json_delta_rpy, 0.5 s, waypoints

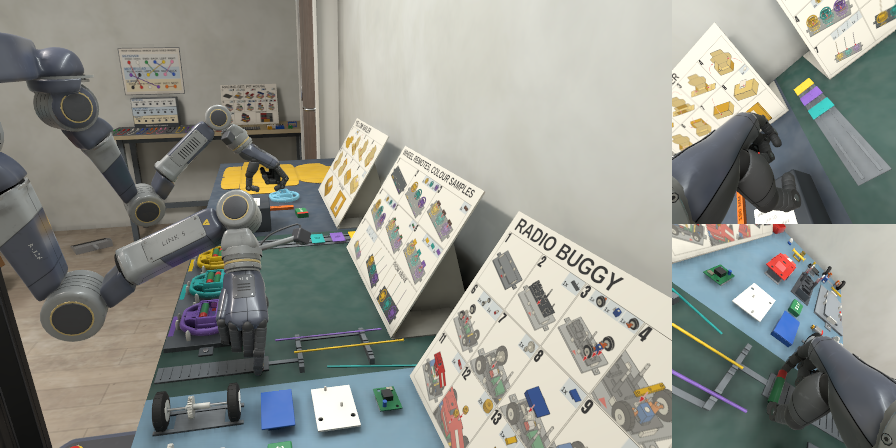R 467 -271 20, 0 0 -100, 0 -100 0, 29, tips 15 17 124, 15 77 125, 6 44 68, -10 40 60, -21 39 54. L 506 333 123, 0 0 -100, -100 1 0, 24, tips 16 -20 106, 16 -74 107, 6 -44 74, -10 -40 66, -22 -39 60. Base. Camera 492 -911 473, 15 93 -34, 99 -17 -2

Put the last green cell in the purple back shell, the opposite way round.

{"right": {"position": {"x": -1.5, "y": 3.3, "z": 24.0}, "rotation": {"roll": 0.3, "pitch": -0.3, "yaw": 4.1}, "grip": 0.14, "thumb": {"thumb_x": 0.7, "thumb_y": 14.8, "thumb_z": -2.1}, "index": {"index_x": 1.5, "index_y": -14.9, "index_z": -2.2}, "middle": {"middle_x": 0.0, "middle_y": 0.0, "middle_z": -4.0}, "ring": {"ring_x": 0.0, "ring_y": 1.0, "ring_z": -2.6}, "little": {"little_x": 0.0, "little_y": 1.1, "little_z": -2.2}}, "left": {"position": {"x": 0.1, "y": 0.1, "z": -0.1}, "thumb": {"thumb_x": 0.0, "thumb_y": 0.1, "thumb_z": 0.0}, "index": {"index_x": -0.1, "index_y": 0.0, "index_z": -0.1}, "middle": {"middle_x": 0.0, "middle_y": 0.0, "middle_z": 0.1}, "ring": {"ring_x": 0.0, "ring_y": -0.1, "ring_z": -0.6}, "little": {"little_x": 0.1, "little_y": 0.1, "little_z": 0.0}}, "base": {"forward": 0.1, "left": -0.2, "turn_left": 0.0}}
